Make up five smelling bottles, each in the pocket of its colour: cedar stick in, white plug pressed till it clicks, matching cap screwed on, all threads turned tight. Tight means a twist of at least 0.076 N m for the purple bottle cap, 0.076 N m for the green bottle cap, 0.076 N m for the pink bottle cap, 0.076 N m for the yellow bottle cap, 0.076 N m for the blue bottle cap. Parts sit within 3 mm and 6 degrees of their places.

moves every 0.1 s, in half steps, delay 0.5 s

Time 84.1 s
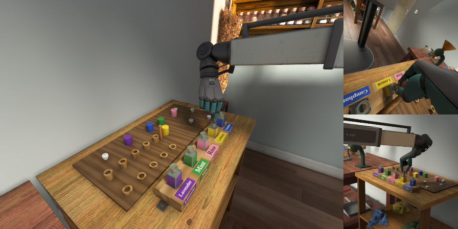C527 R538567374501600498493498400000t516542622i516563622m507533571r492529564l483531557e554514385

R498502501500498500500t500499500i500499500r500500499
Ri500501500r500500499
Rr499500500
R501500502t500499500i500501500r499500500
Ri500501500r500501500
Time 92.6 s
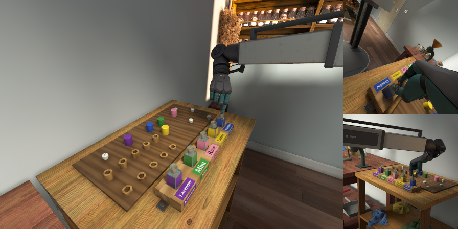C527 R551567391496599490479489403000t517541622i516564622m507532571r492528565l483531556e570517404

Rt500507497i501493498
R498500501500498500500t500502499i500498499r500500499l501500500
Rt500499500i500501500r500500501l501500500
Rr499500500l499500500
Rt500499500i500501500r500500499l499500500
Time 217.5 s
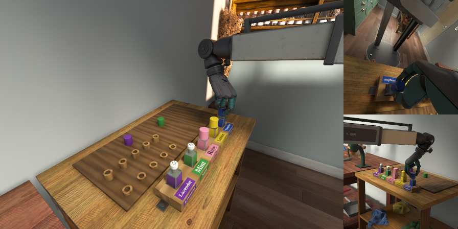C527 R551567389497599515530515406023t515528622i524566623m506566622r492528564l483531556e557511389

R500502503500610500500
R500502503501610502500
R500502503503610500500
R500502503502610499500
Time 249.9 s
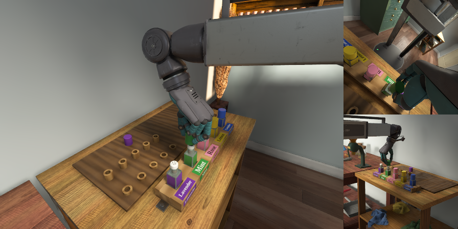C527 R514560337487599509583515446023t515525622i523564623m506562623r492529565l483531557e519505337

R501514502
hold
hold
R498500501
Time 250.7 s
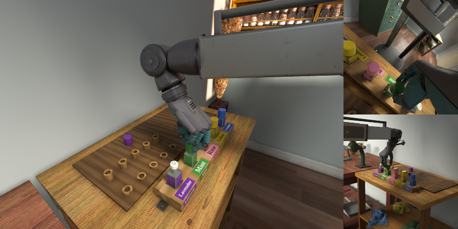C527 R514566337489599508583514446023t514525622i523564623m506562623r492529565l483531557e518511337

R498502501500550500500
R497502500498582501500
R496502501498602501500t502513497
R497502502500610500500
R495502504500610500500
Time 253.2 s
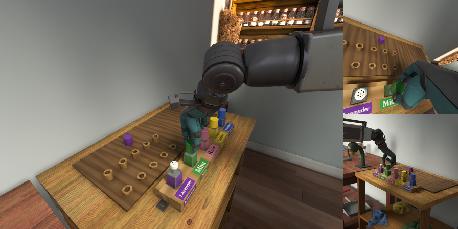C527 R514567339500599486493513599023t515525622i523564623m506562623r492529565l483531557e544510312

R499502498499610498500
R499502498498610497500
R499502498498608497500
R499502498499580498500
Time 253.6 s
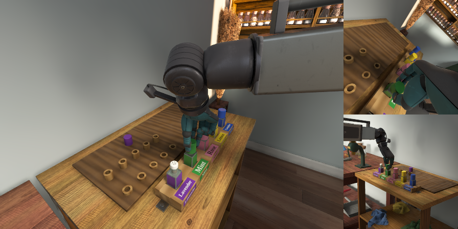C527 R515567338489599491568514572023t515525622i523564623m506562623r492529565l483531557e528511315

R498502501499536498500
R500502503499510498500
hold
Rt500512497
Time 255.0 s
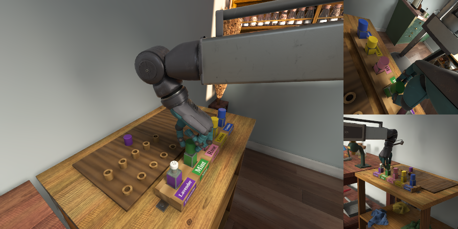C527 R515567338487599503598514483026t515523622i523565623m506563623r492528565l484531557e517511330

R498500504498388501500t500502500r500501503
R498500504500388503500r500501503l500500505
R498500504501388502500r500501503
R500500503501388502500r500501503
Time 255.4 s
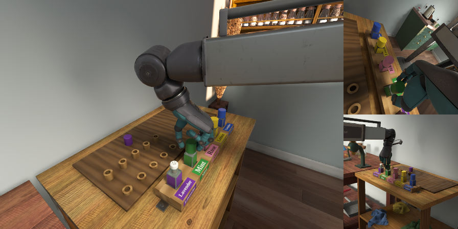C527 R514567338486599499598514512036t515519622i523571623m506569623r492529567l483531558e518511325

R498500501500388503500r500501503l500501502
R497500502498388501500l500501502
R497500502498388501500
R498500501498388504500l500501502
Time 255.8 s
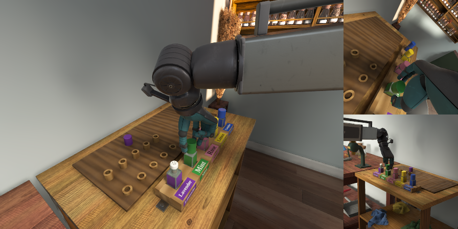C527 R514567338492599488557514581042t515519622i523576623m506576623r492530573l482531565e529511314

R499498498498388504500
R497498500500388503500
R497498500498390501500
R497498500497390502500
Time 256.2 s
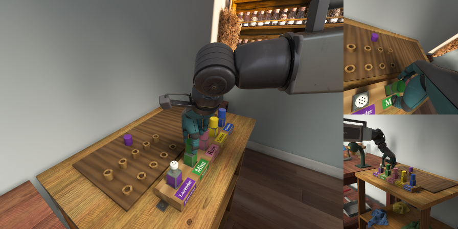C527 R514567338506599486468515594042t515519622i523576623m506576623r492531578l482531569e549510315

R497498500497388502500
R500498500497388502500
R500498500496388501500
R500498500497388500500
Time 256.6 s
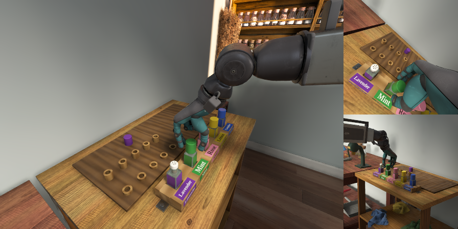C527 R514567338514599495409515539042t515519622i523576623m506576623r492532578l482532570e556510326

R502500499497388500500
R502500499497388500500
R501498502497388500500
R501498502499390498500
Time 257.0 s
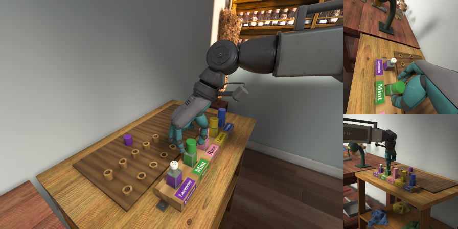C527 R514567338514599507410515459042t515519622i523576623m506576623r492532578l482532570e551510340

R503498500499390498500
R504498502499388498500
R502498503499388498500
R502500503499390498500
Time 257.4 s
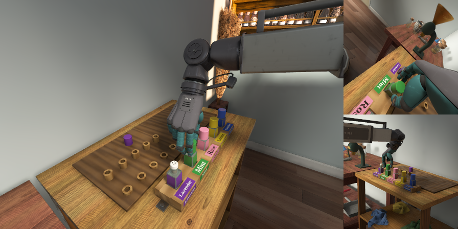C527 R514567338504599515471516406042t515519622i523576623m506576623r492532578l482532570e536510346

R501500502499418498500
R501498502500462497500
R500498503
hold
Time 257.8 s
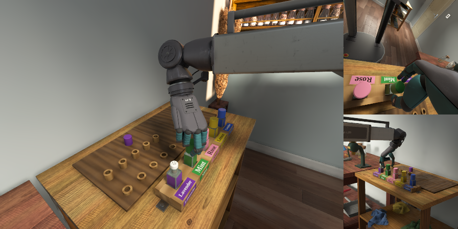C527 R514567338491599514551516415042t515519622i523576623m506576623r492532578l482532570e523510342

Rt500501500i500497500m501498500
R501502502500504500500t500505500i500493500m501495500
R501502502500510500500t500506500i500491500m500494500
R501502502500510500500i500491500m500494500
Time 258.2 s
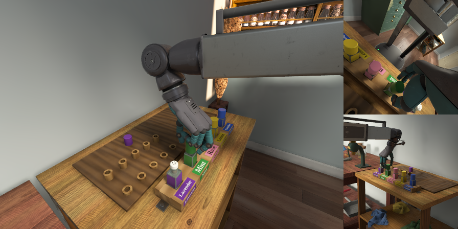C527 R514566338487599508584516448042t515519622i523576623m506576623r492532578l482532570e519510336

R500500500500508500500t500505499i500492499m500494499
R498500501500506500500t500505500i500492499m500494500
R500500503500506500500t500500499i500498500m500494500
R500500503500510500500m500495500
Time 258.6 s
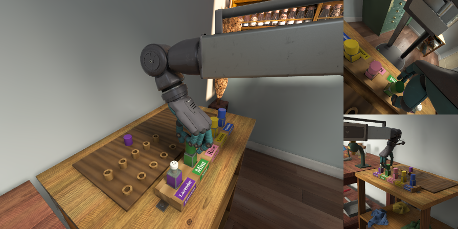C527 R514567338487599509584516448038t515520622i523573623m507574623r492532578l482532570e519510336

R501500502500520500500t501503499i500498499m500499499
R498500501498548501500t501509498i500496499m500498498r500499499l501500500
R498500501500586500500t501513497i499495499m500497498r500499496l501499497
R498500501500610500500i499494499l502499496
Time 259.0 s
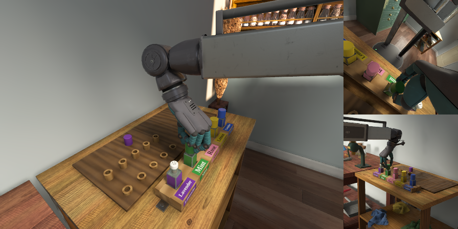C527 R514567337488599510580516442026t515525622i524565623m506566623r492532578l482532570e519511337

R497500502500616500500t502512498i499493499m499494499r500499496
R497500502501616502500t502512497i499491498m499493498r500499496l502500496
R497500502501618502500t502513497r500499496l501499496
R497500502500618503500r500499496l501499496
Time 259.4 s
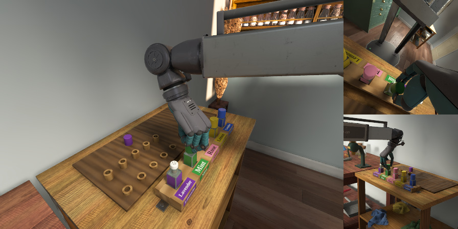C527 R514567338491599513561516422025t514525622i524564623m507564623r492531578l482532570e523511342

R497500502500618503500r500499496l501499496
R498500504501618502500r500499496
R499500506501616502500r500499496l501500498
R502502506501616502500r500499496l500501498
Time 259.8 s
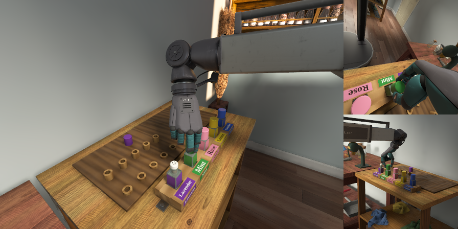C527 R514567338504599516480516403023t515526622i524564623m506564623r492530573l483531565e538510346

R502502506503616500500
R502502506503618500500r500500496l500501499
R502502503503616500500
R502500503502616499500
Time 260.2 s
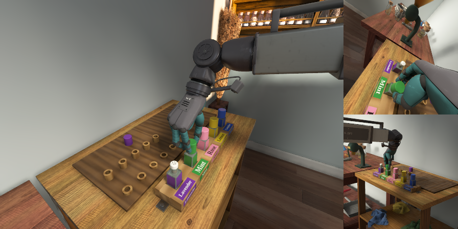C527 R513567338514599507412516455023t515526622i525564623m506564623r492529569l484530560e552510338

R502500503502618499500
R502500503504618499500
R502500503503616498500
R502500503502616499500
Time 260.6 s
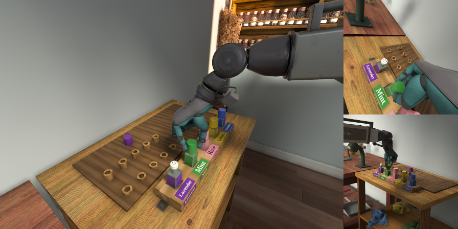C527 R514567338514599493409515538023t515526622i525564623m506564623r492528566l483531558e556510323

R504500502502618499500
R504500499500618497500
R502500499499618496500
R502502499499616496500
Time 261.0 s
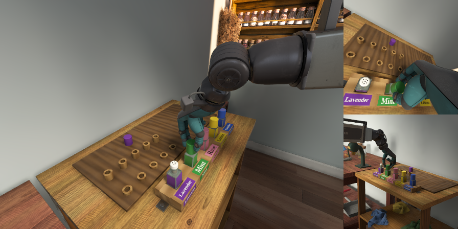C527 R514567338505599485461515591023t515526622i525564623m506564623r492528565l483531557e550510315

R502502499500616497500
R500500497499618498500
R499500498499616498500
R500500500498586497500
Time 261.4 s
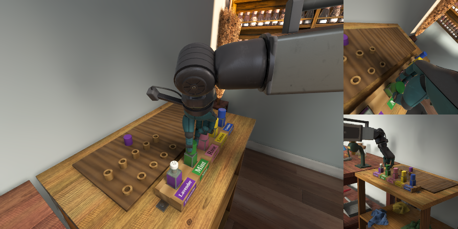C527 R514567338490599488554516583023t515526622i525564623m506564623r492528565l483531557e530511315

R498500501498540497500
hold
hold
Rt501512496i498492498m500495498l500500499
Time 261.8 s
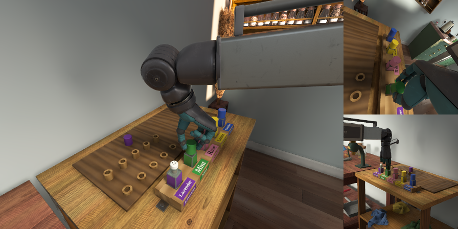C527 R514568338484599498596516522023t515526622i525564623m506564623r492528565l483531557e521511323

Rt500506498i499496499m500498499l501500500
R501500502500498500500t500499500i501500500m500501500r500500501l500500501
Ri500501500r500500501l500500501
Ri500501500
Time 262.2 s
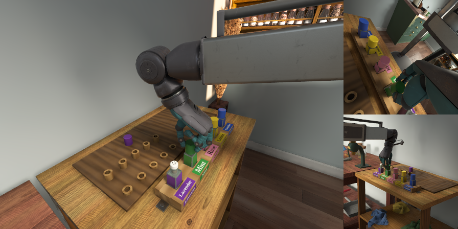C527 R514568338485599504597515483023t515526622i525564623m506564623r492528565l483531557e518511330

R500500503498496501500t500499500i500501500m500501500
R500500503498486501500i500502500m500502500r500500499
R500500503500450500500t500495500i500506500m500506500r500500501l500500501
R499500506500410500500t501493500i499510500m500510500r499502505l500499505
R501500504500392500500t501495500r499501505l500501509
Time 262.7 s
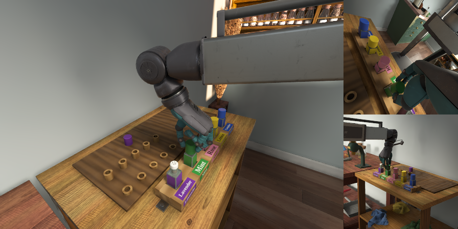C527 R514568338485599503598515484026t514524622i525565623m506565623r492528566l483531557e518511330

R501500504500388500500t501498500l500501506
R498500504500388503500r500501503l500501504
R498500504500390503500t500501500r500501503l500501502
R498500504501390502500r500501503l500501502
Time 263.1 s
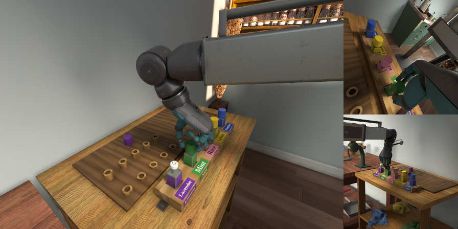C527 R514568338485599499598515510032t514522622i525569623m506569623r492528566l483531558e519511324

R498500504501388502500r500501503l500501502
R498500501501388502500r500501503l500501502
R498500501498388501500r500501503l500501505
R498500501498388501500
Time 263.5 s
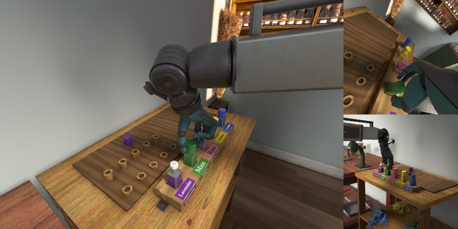C527 R514568338489599488566516573043t515518622i524576623m506576623r492530572l482531564e528511316

R497500500500388503500l500500503
R497500500500388503500
R498500501498388504500
R498498501497388502500
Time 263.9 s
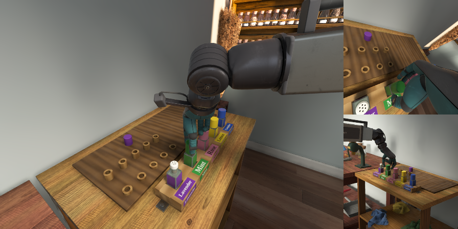C527 R514568338503599485480516597042t515519622i524576623m506576623r492531576l482532567e547510314

R499498498497388502500
R499498498497388502500
R499500498497388502500
R499500498497388502500
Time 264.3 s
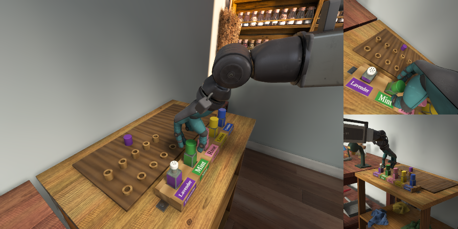C527 R514568338513599491421516559042t515519622i524576623m506576623r492532578l482532570e554510321

R500498500497388500500
R503498500497388500500
R503500500497388500500
R503500500497388500500
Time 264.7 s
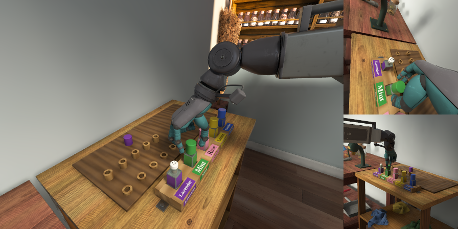C527 R514567338515599505406516470042t515519622i524576623m506576623r492532578l482532571e552511338

R503500500499388498500
R502500503499388498500
R502498503499388498500
R502498503499390498500
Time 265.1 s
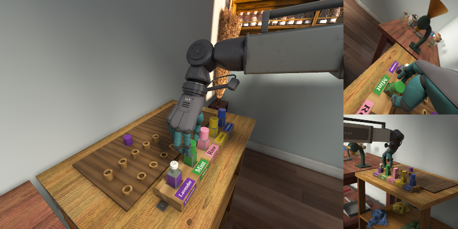C527 R514567338508599514450516415042t515519622i524576623m506576623r492532578l482532571e542511345

R504498502499398498500
R501500502499434498500
hold
hold
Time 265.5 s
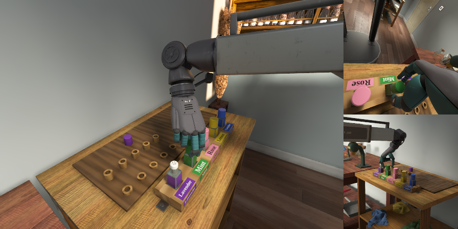C527 R514568338495599516530516406042t515519622i524576623m506576623r492532578l482532571e527511345

hold
R501498502502506499500t500504500i500496500m500496500
R501498502502510499500t500505500i500494500m500495500
R501500502500510500500t500505500i500494500m500495500
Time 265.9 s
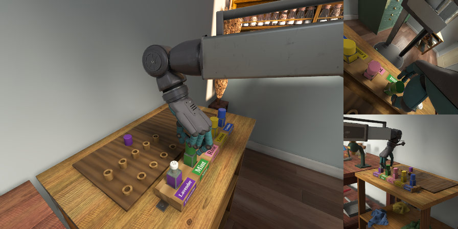C527 R514567338486599508583516447042t515519622i524576623m506576623r492532578l482532571e519511337

Rt500504500i500494500m501495500
R500500503500506500500t500504500i500494500m501495500
R500500503500508500500t500504500i500494500m500495500
R501500502500514500500t500505500i500494500m500495500
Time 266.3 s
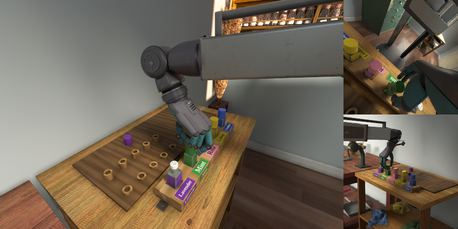C527 R514567338487599509583516446038t515521622i524574623m506574623r492532578l482532571e519511336

R501500502500528500500t500500499i500499500m500495500
R498500501500562500500t500502499i499497499m500499499
R497500502498598501500t501508498i499495499m500498499r500499498l501500499
R497500502498614501500t501513497i499493499m499496498r500499496l501499497
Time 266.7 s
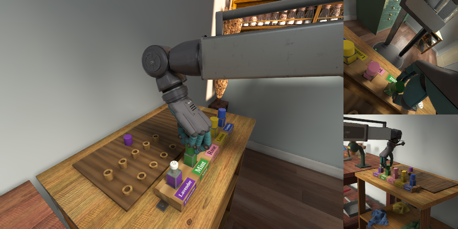C527 R514567338488599510579516441027t515526622i524567623m507568623r492532578l482532571e519511337

R498500501500618500500t502515496i499492499m499494498l502499496
R498500501500616500500r500499496l502499496
R496500501501616502500r500499496l502499496
R495500504501618502500r500499496l501499496
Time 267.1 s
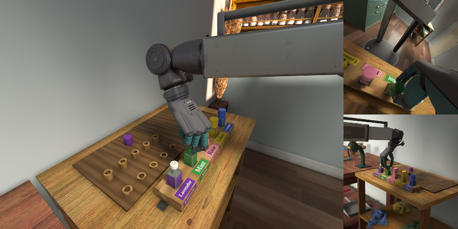C527 R514567338491599513562516423026t515525622i524565623m507565623r492532578l482532571e522511341

R498500504501618502500r500499496l501499496
R499500506501618502500r500499496l501499496
R501502504501618502500r500499496
R501502504503616500500r500499496l500500498
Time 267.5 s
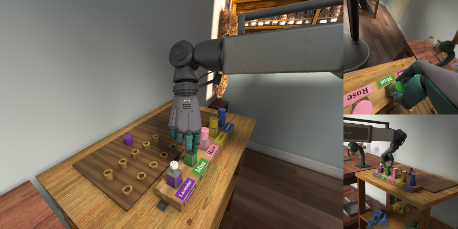C527 R514567338506599515472516405023t515527622i524564623m506565623r492531575l483531566e539511346

R501500504503616500500r500499496
R502500506503616500500
R504502505503616500500r500500496l500501499
R502502503504616499500
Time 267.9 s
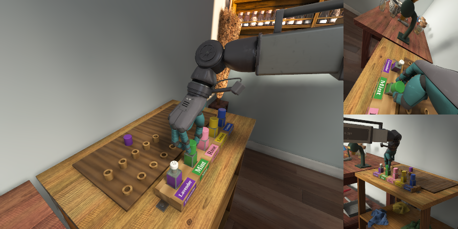C527 R514567338515599507414516452023t515527622i524564623m506565623r492529571l484530561e550511340

R502500503504618499500
R504500505503618498500
R504500505502618499500r499500497l501501500
R502500503502616499500
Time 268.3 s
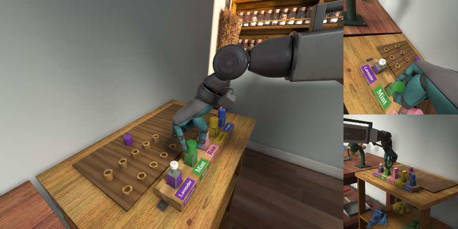C527 R514567338515599493408516536023t515527622i524564623m506565623r492528567l483530559e556510326

R503500500502616496500
R503500500502618496500
R502502499500618497500
R502502496499616498500
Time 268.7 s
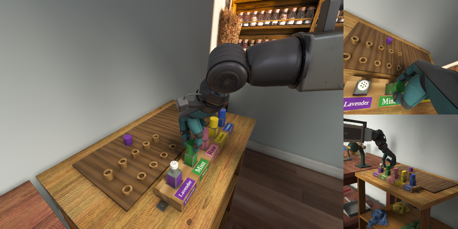C527 R514568338502599484479516597023t515527622i524564623m506565623r492528565l483530557e544511313

R502500499499616498500
R502500499498618497500
R499500498498608497500
R497500500499568498500
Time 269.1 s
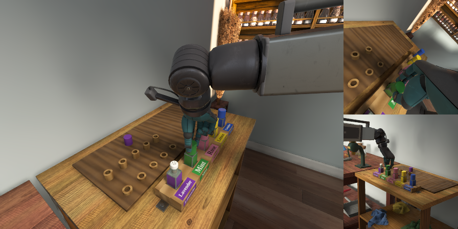C527 R514568338489599489561516578023t515527622i524564623m506565623r492528564l483531556e528511316

R500500500499526498500
R501500502
hold
Rt501510498i499494499m500496499r500500499
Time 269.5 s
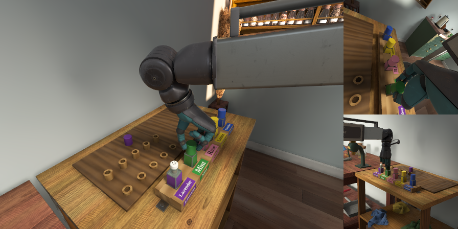C527 R515568338484599501599516503023t515527622i524564623m506565623r492528564l483531556e518512328

R500500503500498500500t500503500i500498500m500499500l500500501
Rt500499500i500501500m500501500r499500500l499500500
R498500501500498500500r499500500l501500500
Rt500500499i500501500r500500499l501500500
